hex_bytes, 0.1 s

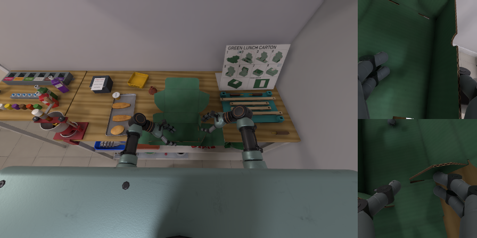R 152 693 333, -63 77 12, 19 0 98, 47, tips 0 -33 146, 12 31 146, -12 32 147. L -32 720 264, 76 64 -12, 11 -31 -95, 83, tips 0 51 145, 12 -50 147, -12 -49 146. Base. Head 1 62. Camera 760, 0 88 47, 100 0 0

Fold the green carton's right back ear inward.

72E83076B7B37E883F9FD80080080080080D8008008008008038008038008008004C8800800800800800800800800800800800800800800
